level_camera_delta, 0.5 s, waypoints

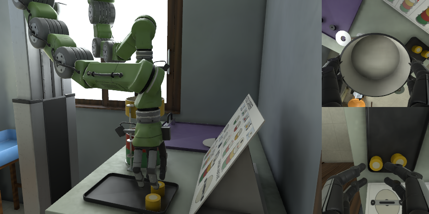R -20 297 584, 6 100 -5, 27 3 96, 38, tips 18 -27 147, 18 27 147, -18 27 147, -18 -27 147. L -57 149 879, 0 100 0, 24 0 -97, 126, tips 18 73 145, 18 -73 146, -18 -73 146, -18 73 146. Base. Camera 384, 0 19 98, 100 -1 0

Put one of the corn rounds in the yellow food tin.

R502502498499499499500t500500501i500500500m500500500r500500501 L500502499500500500489t499464506i502550505m502550505r502452505 B500500500
